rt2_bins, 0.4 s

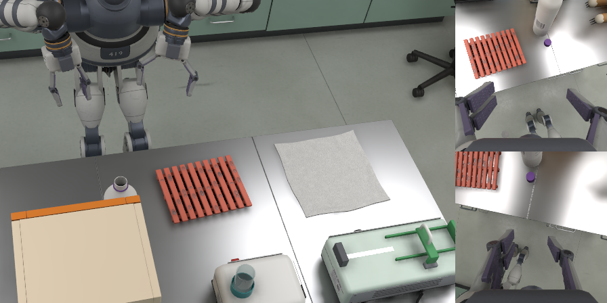R 432 -165 201, 24 13 -96, 21 -97 -8, 62. L 458 69 217, 39 -23 -89, -27 -96 13, 120. Camera 1680 -242 1512, -59 25 -77, 25 96 12

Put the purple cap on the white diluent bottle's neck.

0 182 137 101 138 86 150 122 182 110 105 110 78 105 0
